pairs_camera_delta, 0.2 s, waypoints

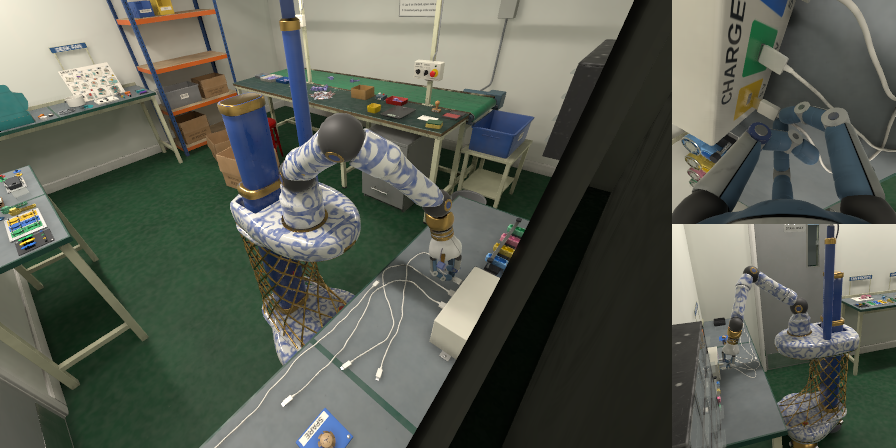R 339 156 896, 31 84 45, -58 -20 79, 12, tips 0 28 103, 7 -1 137, -7 -1 136. Base. Camera 759, -7 -77 -63

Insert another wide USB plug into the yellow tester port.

position x=+1 y=+1 z=-3 thumb thumb_x=+0 thumb_y=+0 thumb_z=-1 index index_x=-13 index_y=+0 index_z=-7 middle middle_x=+15 middle_y=-3 middle_z=-10
